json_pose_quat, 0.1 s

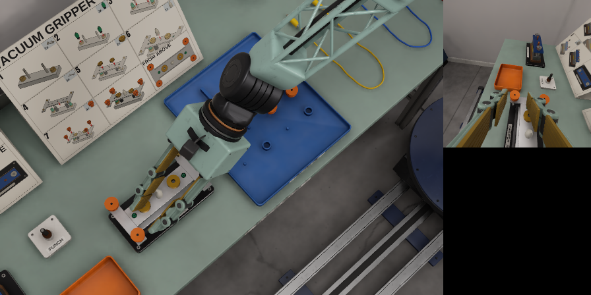R 1014 -382 150, 74 -1 -67, -1 -100 0, 46. Base. Camera 1113 -64 1301, -24 -27 -93, -75 66 0
{"arm": {"position": [1.014, -0.382, 0.150], "rotation": [0.003, 0.915, -0.005, 0.404], "gripper": 0.046}, "base": [0.000, 0.000, 0.000]}

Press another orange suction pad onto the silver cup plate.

{"arm": {"position": [0.964, -0.387, 0.149], "rotation": [0.000, 0.916, -0.004, 0.401]}}
